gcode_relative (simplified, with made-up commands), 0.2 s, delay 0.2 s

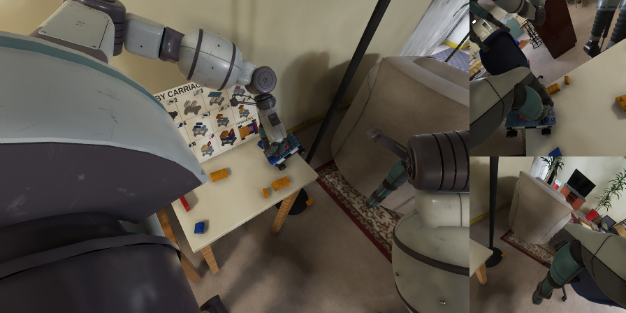R 597 73 1000, 0 0 -100, 100 0 0, 119, tips 21 -14 152, 30 130 154, 6 130 155. L 502 410 841, 1 0 -100, -2 100 0, 0, tips 20 -50 153, 30 -65 155, 6 -63 154. Base. Head 58 53. Camera 143 63 1456, 31 51 -80, 85 -52 0

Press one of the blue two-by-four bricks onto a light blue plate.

T2 G91 G1 X-1.6 Y0.3 Z1.9
